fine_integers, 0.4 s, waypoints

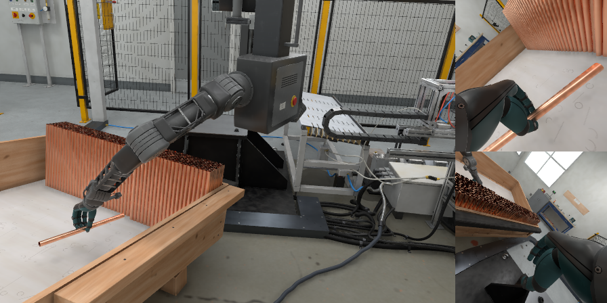R 493 -381 649, 26 3 -97, 66 72 20, 36, tips 15 22 124, 21 72 125, 4 73 125, -12 72 122. L 470 554 336, 1 17 -98, -99 15 2, 14, tips 13 -32 124, 20 -61 125, 5 -62 123, -13 -60 122. Base. Camera -582 1218 1145, 49 -79 -38, -84 -54 4
49280,-38071,64926,10803,26979,1840,3553,1523,2178,12420,2096,7210,12520,424,7251,12526,-1246,7227,12182,47046,55416,33589,-19687,22824,1890,1424,1330,-3225,12440,1964,-6092,12532,473,-6205,12328,-1260,-5986,12169,0,0,0

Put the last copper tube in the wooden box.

49331,-38063,64965,10799,26975,1854,3562,1509,2187,12421,2117,7266,12498,429,7276,12455,-1251,7238,12183,47131,56666,27617,-19666,22785,1915,44,1465,-5134,11824,1955,-4661,12030,481,-6014,12221,-1222,-5635,12054,0,0,2
